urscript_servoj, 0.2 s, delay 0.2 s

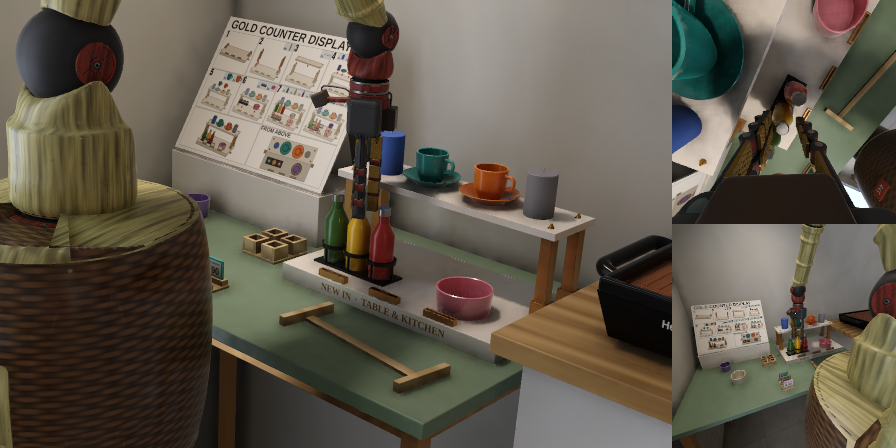R joints 20 15 38 93 0 34 56, 532 -180 122, 0 0 -100, -97 -24 0, 38. Torso joints 263. Base. Camera -961 -854 635, 85 41 -32, 45 -89 5
servoj([0.3450, 0.2657, 0.6584, 1.6227, -0.0017, 0.5922, 0.9804])
rq_move(181)
set_torso([0.263])
set_base([0.000, 0.000, 0.0000])

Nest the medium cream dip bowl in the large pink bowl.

servoj([0.3426, 0.2352, 0.6405, 1.6336, -0.0018, 0.6302, 0.9829])
rq_move(103)
set_base([0.000, 0.000, 0.0004])
